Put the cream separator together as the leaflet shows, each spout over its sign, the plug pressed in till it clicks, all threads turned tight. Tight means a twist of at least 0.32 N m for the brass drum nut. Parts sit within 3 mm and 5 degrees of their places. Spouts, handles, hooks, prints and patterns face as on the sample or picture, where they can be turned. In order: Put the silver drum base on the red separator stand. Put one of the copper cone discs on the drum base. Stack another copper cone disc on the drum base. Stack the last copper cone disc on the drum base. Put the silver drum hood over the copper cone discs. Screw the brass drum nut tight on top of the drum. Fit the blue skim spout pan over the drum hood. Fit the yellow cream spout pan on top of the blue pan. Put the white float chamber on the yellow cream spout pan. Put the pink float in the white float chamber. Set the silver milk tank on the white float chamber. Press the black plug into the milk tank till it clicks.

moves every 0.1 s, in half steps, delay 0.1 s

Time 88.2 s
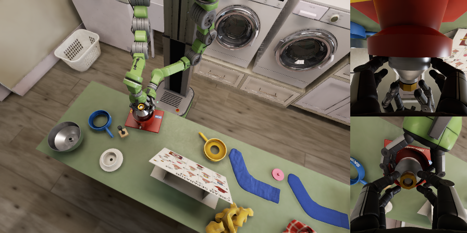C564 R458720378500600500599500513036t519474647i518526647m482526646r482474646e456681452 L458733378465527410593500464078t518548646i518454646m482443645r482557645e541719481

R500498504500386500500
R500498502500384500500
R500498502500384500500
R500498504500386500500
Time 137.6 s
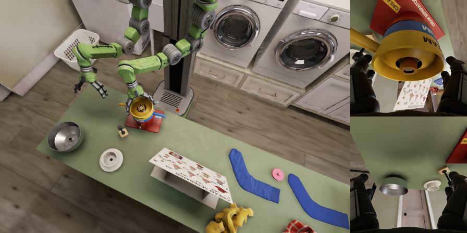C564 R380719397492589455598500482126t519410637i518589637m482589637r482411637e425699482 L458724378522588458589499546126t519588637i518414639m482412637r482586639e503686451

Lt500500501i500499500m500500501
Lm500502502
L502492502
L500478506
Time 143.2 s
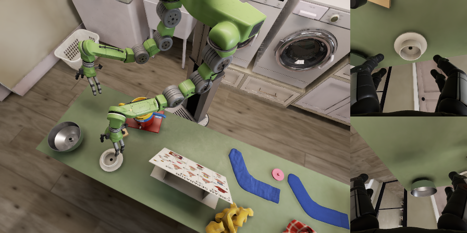C564 R372719412470589465577500436126t519410637i518589637m482589637r482411637e453699463 L421733317469589466574500432106t519561647i518439647m482440647r482561646e507690378

L487566457499522503500
L489546474499514503500
L494524489
hold
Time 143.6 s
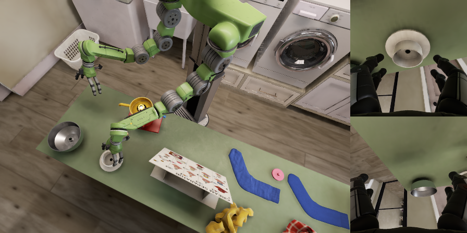C564 R372719412470589465577500436126t519410637i518589637m482589637r482411637e453699463 L418746309464589471563501423106t519561647i518439647m482440647r482561646e505690371

hold
hold
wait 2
L501498502
L499498503
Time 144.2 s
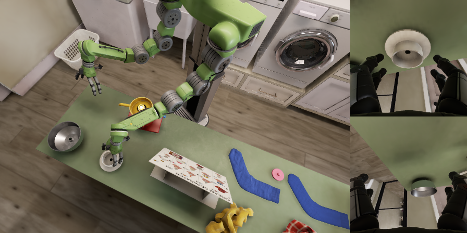C564 R372719412470589465577500436126t519410637i518589637m482589637r482411637e453699463 L418746309463588471563501423106t519561647i518439647m482440647r482561646e505690371

hold
hold
hold
L495516496
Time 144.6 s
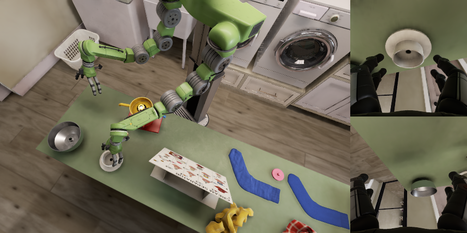C564 R372719412470589465577500436126t519410637i518589637m482589637r482411637e453699463 L417746309463588471563501423106t519561647i518439647m482440647r482561646e505690371

L488534490499500498500
L485540490
L486536491
L492528493
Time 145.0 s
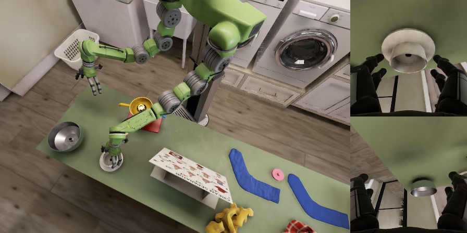C564 R372719412470589465577500436126t519410637i518589637m482589637r482411637e453699463 L414753307464589471563500423106t519561647i518439647m482440647r482561646e502688369

L495518496
L499506498
hold
hold
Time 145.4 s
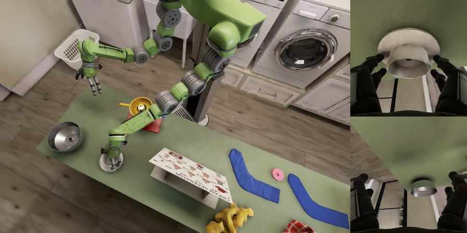C564 R372719412470589465577500436126t519410637i518589637m482589637r482411637e453699463 L413757306464589470563500423106t519561647i518439647m482440647r482561646e499686367

hold
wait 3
L506496503
hold
L504498503
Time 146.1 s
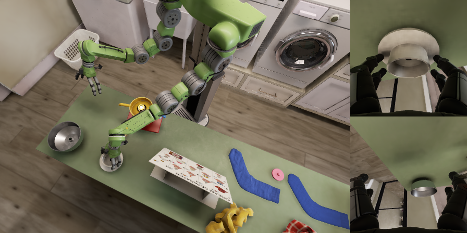C564 R372719412470589465577500436126t519410637i518589637m482589637r482411637e453699463 L413756306464588470563500423106t519561647i518439647m482440647r482561646e499686367

hold
hold
Lt500493500i500505500m500505500r500494500
Lt500487500i500511500m500510500r500488500
Li500512500m500511500r500487500
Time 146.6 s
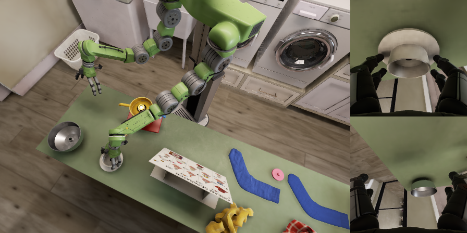C564 R372719412470589465577500436126t519410637i518589637m482589637r482411637e453699463 L413756306464588470563500423104t519559647i518440647m482440647r482560646e499686367

Li500512500m500511500r500487500
Lt500497500i500510500m500510500r500494500
Lt499500500i500499500m500499500r500499500
Lt500504500i500506500m500505500r500492500
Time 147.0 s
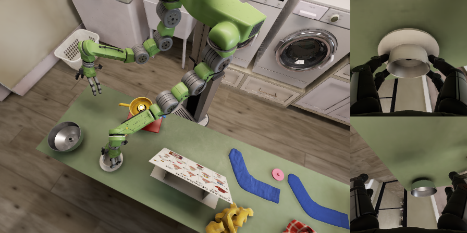C564 R372719412470589465577500436126t519410637i518589637m482589637r482411637e453699463 L413756306464588470563500423081t519549647i518451647m482451647r482549646e499686367

Lt500498501i500512500m500512500r500484500
Lt500494500i500520499m500519499r500479499
Lt500493500i500518499
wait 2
L505484502500502500500
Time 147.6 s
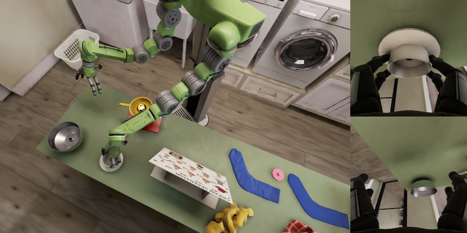C564 R372719412470589465577500436126t519410637i518589637m482589637r482411637e453699463 L413756306464589470563500423080t519549647i518453647m482454647r482549646e499686367

L505460502500504500500
L509434509498510501500
L519414524498518501500
L529406539500524500500
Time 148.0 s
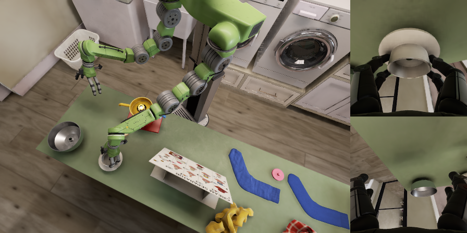C564 R372719412471589465577500436126t519410637i518589637m482589637r482411637e453699463 L414749307463588471561500420080t519549647i518454647m482454647r482549646e501687368

L537406549502528499500
L543414556502530499500
L546420562500530500500
L546426566500528500500
